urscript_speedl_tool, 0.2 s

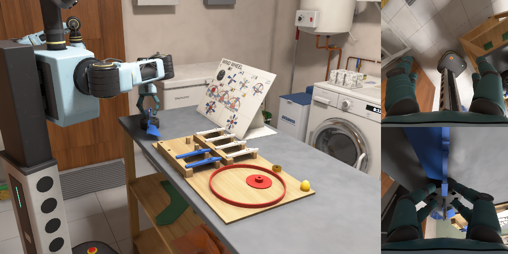R -189 497 1407, 9 94 -33, 99 -6 9, 31, tips 18 -23 131, 19 24 131, -19 23 131, -19 -22 131. L -553 338 1596, 0 100 0, 99 0 -12, 112, tips 19 66 131, 19 -66 131, -19 -66 131, -19 66 131. Base. Camera 553, 0 37 93, 100 0 0

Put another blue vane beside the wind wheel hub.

speedl(in_tool([-0.043, 0.009, -0.095, 0.01, 0.00, 0.02]), a=5) # right
rq_move(185) # right
set_thumb([0.000, 0.000, 0.000]) # right
set_index([0.000, 0.000, 0.000]) # right
set_middle([0.000, 0.000, 0.000]) # right
set_ring([0.000, 0.000, 0.000]) # right
speedl(in_tool([0.000, 0.000, 0.000, 0.00, 0.00, 0.00]), a=5) # left
rq_move(0) # left
set_thumb([0.000, 0.000, 0.000]) # left
set_index([0.000, 0.000, 0.000]) # left
set_middle([0.000, 0.000, 0.000]) # left
set_ring([0.000, 0.000, 0.000]) # left
set_base([0.000, 0.000, 0.00])
